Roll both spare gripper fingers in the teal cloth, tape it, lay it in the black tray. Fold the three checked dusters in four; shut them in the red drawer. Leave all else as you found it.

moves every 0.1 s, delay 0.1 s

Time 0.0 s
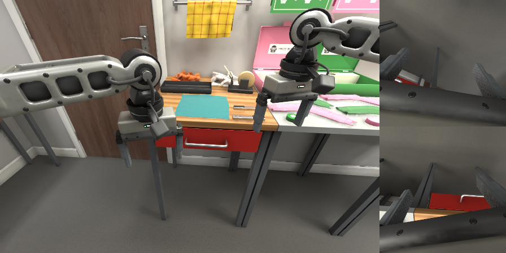C534 R555559339500600500403500478110e607515290 L478574325500600500403500478110e417522286 E487534

hold
E498490
E493465
E488435
E484413
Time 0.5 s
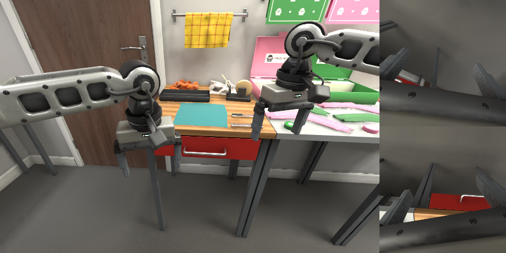C529 R554561339500600500403500476110e606517291 L476575324500600500403500476110e416523284 E486529

E483412
E487434
hold
hold
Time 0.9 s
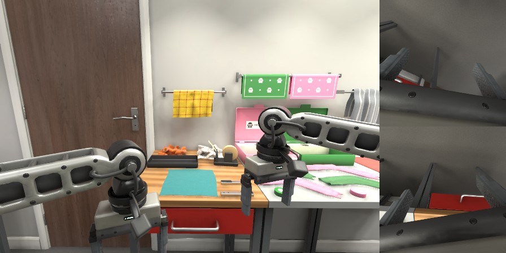C510 R546569342500600500405500470110e602525297 L470583321500600500405500470110e412531278 E482510

hold
hold
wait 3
R500498500 L500498500
R500494500e500494500 L500494500e500494500
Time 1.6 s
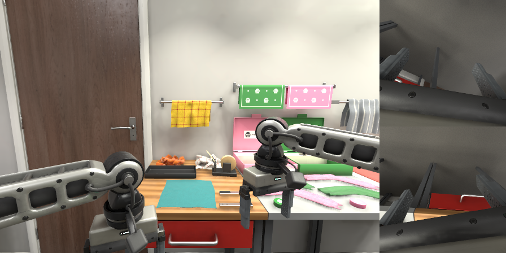C508 R546569342500600500405500470110e601526297 L470584321500600500405500470110e412532278 E482508

R500488500e500487500 L500488500e500488500
R500483500e500482500 L500483500e500482500
R500478500e500480500 L500478500e500479500
R500473500e499478500 L500473500e500476500
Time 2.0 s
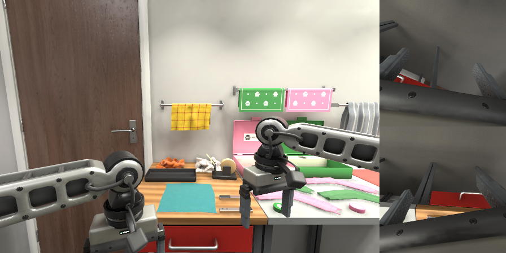C508 R546569342500600500405500470110e601527297 L470584321500600500405500470110e412533278 E482508

R500476500e499478500 L500476500e500478500
R500479500e500480500 L500480500e500480500
R500481500e500480500 L500481500e500480500
R500481500e500480500 L500481500e500480500
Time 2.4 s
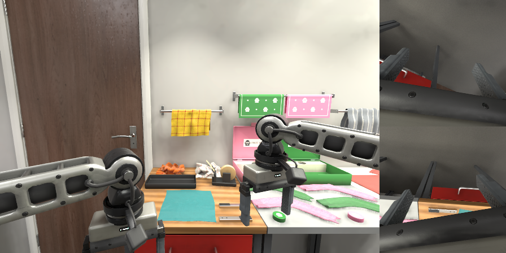C508 R546567342500600500405500470110e601526297 L470582321500600500405500470110e412532278 E482508

R500480500e500480500 L500480500e500480500
R500480500e500480500 L500479500e500480500
R500481500e500480500 L500480500e500480500
R500481500e500480500 L500481500e500480500
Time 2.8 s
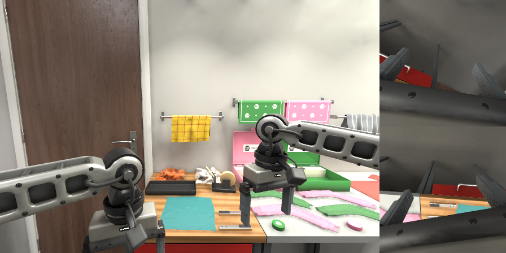C508 R546568342500600500405500470110e601526298 L470582321500600500405500470110e412532278 E482508

R500480500e500480500 L500480500e500480500
R500480500e500480500 L500480500e500480500
R500481500e500481500 L500481500e500481500
R500481500e500481500 L500482500e500481500
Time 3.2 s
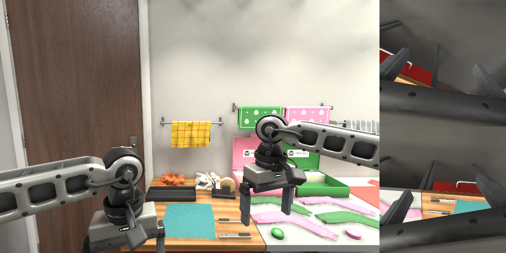C508 R546568342500600500405500470110e601526298 L470582321500600500405500470110e412532278 E482508

R500481500e500481500 L500481500e500481500
R500481500e500481500 L500481500e500481500
R500483500e500482500 L500483500e500482500
R500487500e501483500 L500487500e500484500
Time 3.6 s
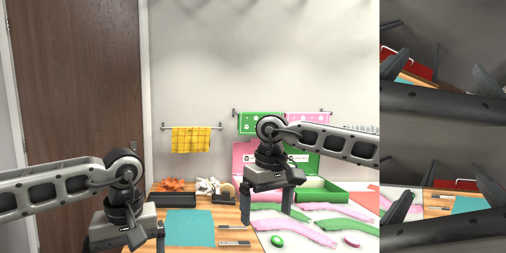C508 R546568342500600500405500470110e601526298 L470582321500600500405500470110e412532278 E482508

R500492500e501488500 L500492500e500489501
L500497500
hold
hold
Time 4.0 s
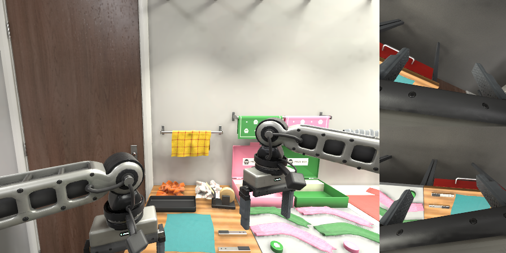C508 R546570342500600500405500470110e601526298 L470584321500600500405500470110e412532278 E482508

hold
hold
E503505
E512526
E526557
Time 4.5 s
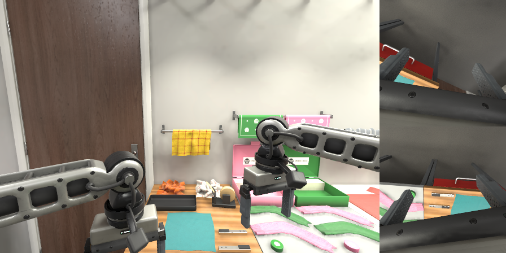C508 R547569342500600500404500470110e602526297 L470584321500600500405500470110e412532278 E482509

E540590
E550611
E552616
E546601
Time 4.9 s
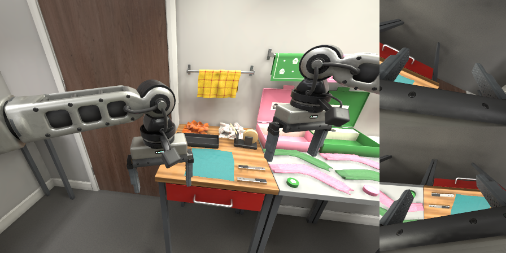C530 R565560333500600500401500486110e612517280 L486575326500600500401500486110e422523293 E492530

E532571
hold
hold
hold
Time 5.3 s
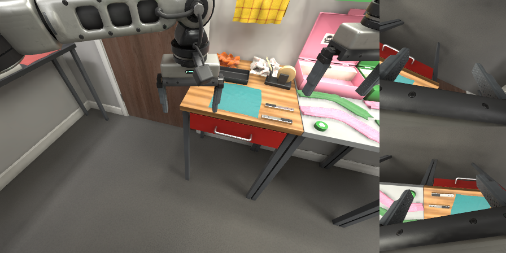C547 R578554327500600500400500500110e618510268 L500569330500600500400500500110e432517306 E500547

hold
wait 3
B500500495
B500500481
R501500499 B500500464
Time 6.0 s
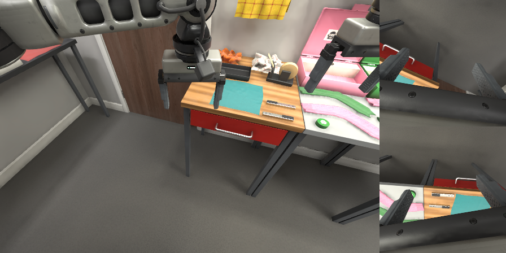C548 R579554327500600500400500500110e618510267 L500568330500600500400500500110e432516306 E500548

L502500500 B500500449
B500500439
B500500435
B500500438
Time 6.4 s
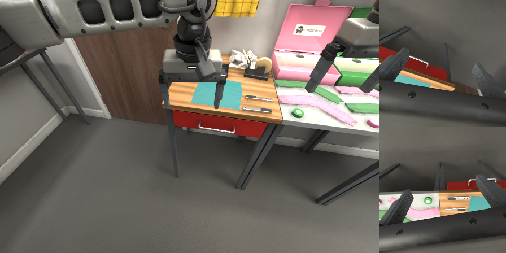C548 R579554326500600500400500500110e618510267 L500568330500600500400500500110e432516306 E500548

B500500446
R500500500 B500500459
B500500477
L499500500 B502500493
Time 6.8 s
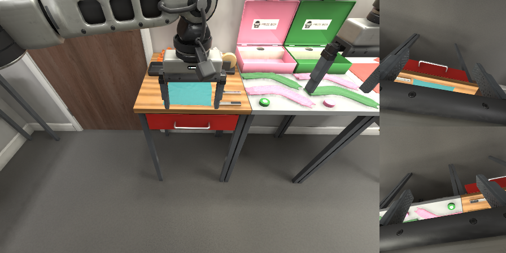C548 R579554326500600500400500500110e618510267 L500568330500600500400500500110e432516306 E500548

R498499501 L498500500 B510500500
B521500501
B533500500
B544500500
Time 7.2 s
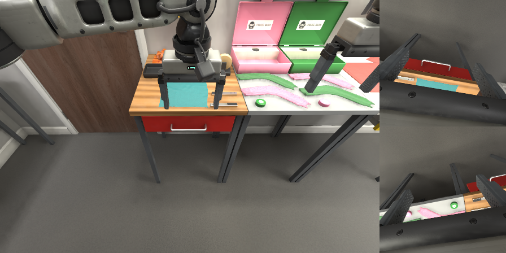C548 R579554327500600500400500500110e618510268 L500568330500600500400500500110e432516307 E500548

R500501501 L500500501 B552500500
B558500500
B563500500
B565500500
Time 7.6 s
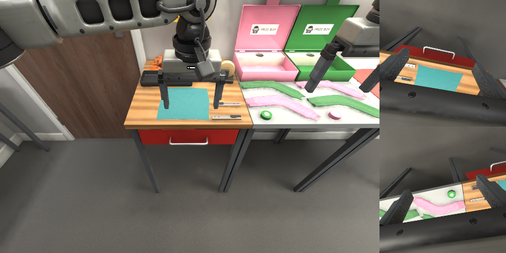C548 R579554327500600500400500500110e618510271 L500568330500600500400500500110e432516310 E500548

B565500500
B562500500
B558500500
B551500500
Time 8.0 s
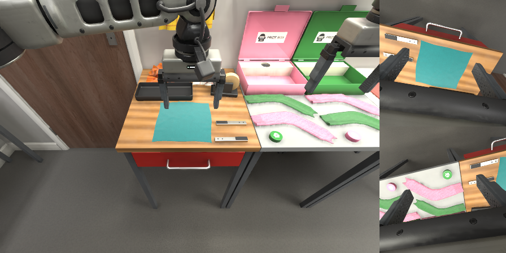C548 R579554326500600500400500500110e618510267 L500568330500600500400500500110e432516306 E500548

B542500500
B532500500
B521500500
B510500500
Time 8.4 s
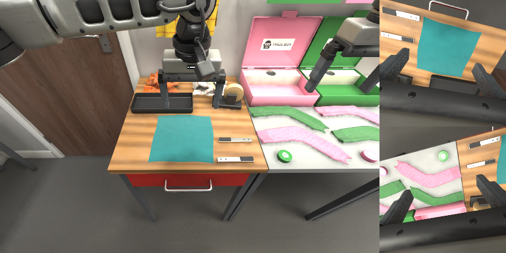C548 R579554326500600500400500500110e618510267 L500568330500600500400500500110e432516306 E500548

hold
hold
hold
hold
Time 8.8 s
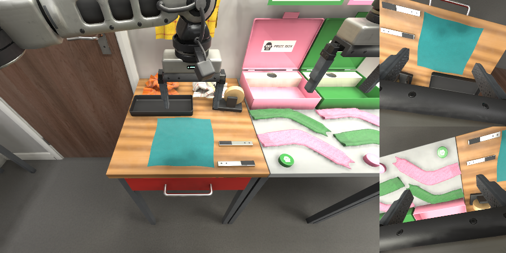C548 R579554327500600500400500500110e618510268 L500568330500600500400500500110e432516306 E500548

hold
L500500500
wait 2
E500505
E500526
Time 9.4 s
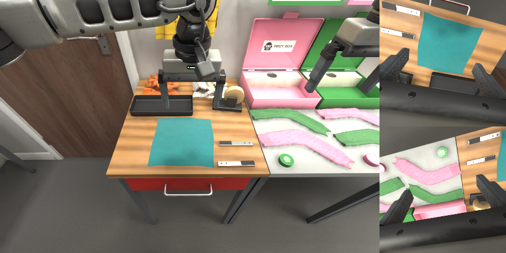C548 R579554327500600500400500500110e618510267 L500568330500600500400500500110e432516306 E500548

E500553
E500573
E500572
E500550
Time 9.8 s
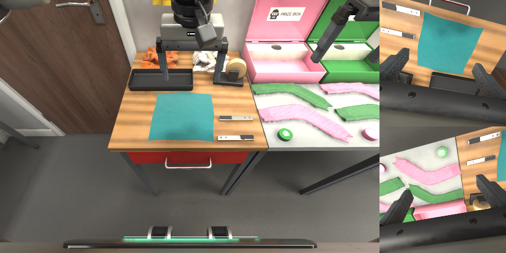C558 R579551329500600500400500500110e618507270 L500565333500600500400500500110e432513309 E500558

hold
hold
hold
hold
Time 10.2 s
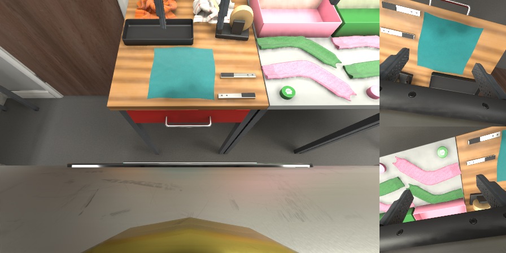C568 R578548333500600500400500500110e618505274 L500563336500600500400500500110e432511312 E500568

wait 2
E500498
E500483
E500459
E500440
E500439
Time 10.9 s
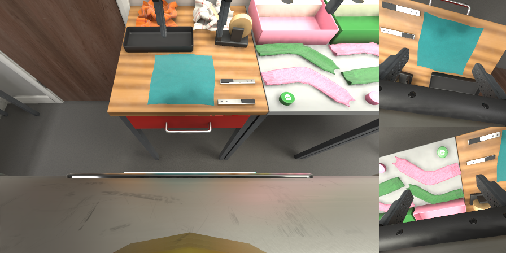C564 R578549331500600500400500500110e618505272 L500564335500600500400500500110e432511311 E500564

E500458
hold
hold
hold
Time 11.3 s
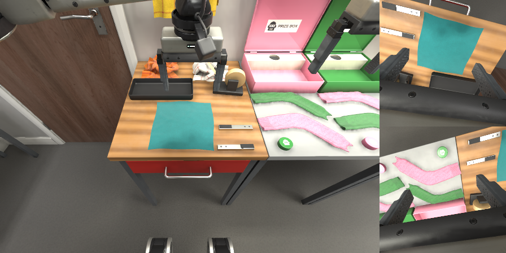C552 R579552328500600500400500500110e618509269 L500567331500600500400500500110e432515307 E500552

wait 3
B501500500
B511500500
B526500500
B540500500
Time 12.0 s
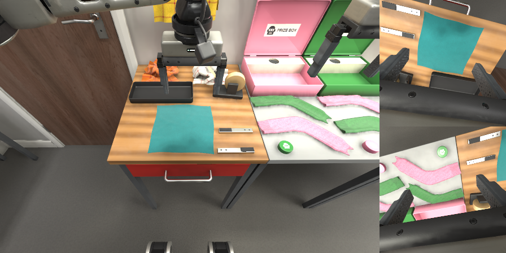C552 R579552328500600500400500500110e618509269 L500567331500600500400500500110e432515308 E500552

B544500500
B539500500
B525500500
hold
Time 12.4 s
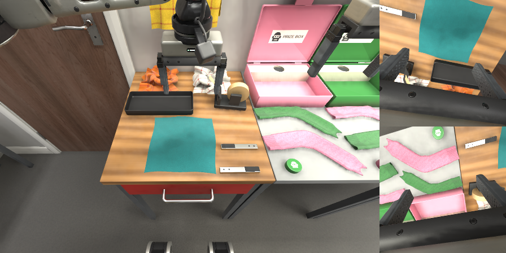C552 R579553327500600500400500500110e618509268 L500567331500600500400500500110e432515306 E500552

hold
hold
hold
hold
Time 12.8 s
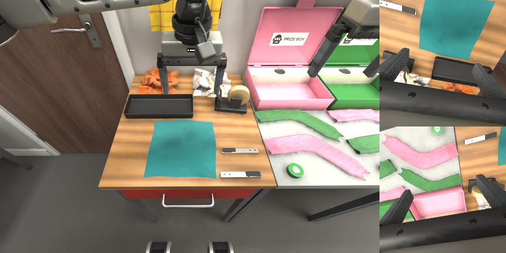C552 R579552328500600500400500500110e618509269 L500567331500600500400500500110e432515307 E500552

hold
hold
R500502500 L500502500
R500508500e500508500 L500508500e500508500
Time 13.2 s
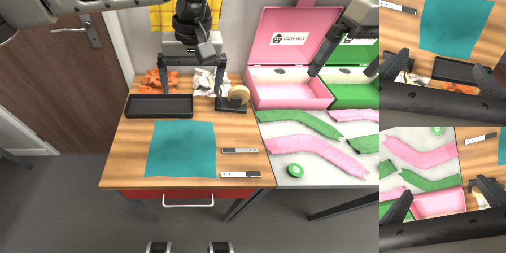C552 R579553328500600500400500500110e618509269 L500567331500600500400500500110e432515307 E500552

R500516500e500516500 L500516500e500516500
R500521500e500521500 L500520500e500521500
R500520500e500521500 L500520500e500520500
R500515500e500516500 L500515500e500516500
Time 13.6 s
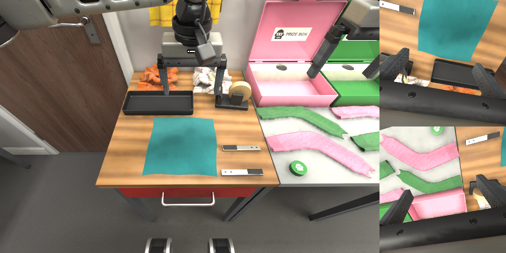C552 R579553328500600500400500500110e618509268 L500568331500600500400500500110e432515307 E500552

Re499507501 L500507500
hold
L500500500
hold
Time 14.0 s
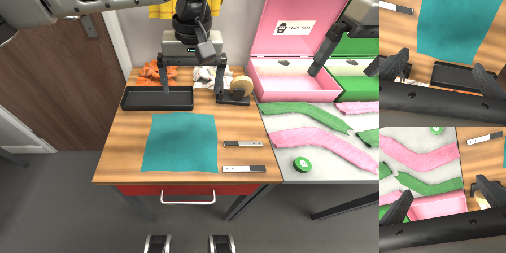C552 R579552328500600500400500500110e618509268 L500567331500600500400500500110e432515307 E500552

hold
R498503499500508500500 L497501499500492500460
R496504498500516500500 L493501497500484500460
R495505498500519500500 L491501497500481500460
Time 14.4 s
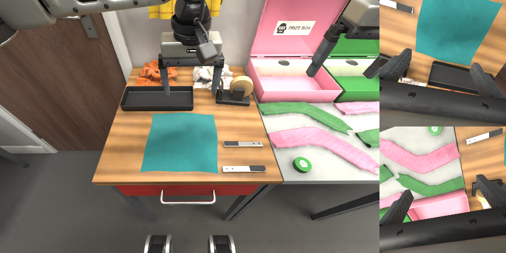C552 R578553327500600500400500508110e618509268 L499567331500600500400500492087e431515307 E500552

R495505498500519500500 L492501497500481500460
R495505498500519500500 L493501497500481500468
R495504497500518500500 L492501496500481500500
R494504497500518500500 L492501496500481500500
